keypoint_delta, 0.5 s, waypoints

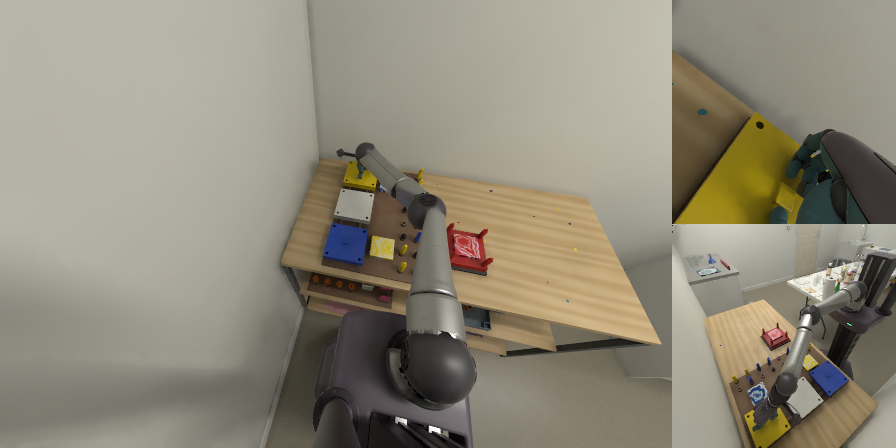R 120 756 787, 0 100 -1, 22 1 97, 18, tips 17 24 106, 17 70 108, 6 44 74, -10 40 66, -21 39 59. Base. Camera 802, 0 84 55, 100 0 0

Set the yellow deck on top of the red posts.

R500505500502499508499499494t500505500i500495500m500500500r501500500l500500500 B500500500
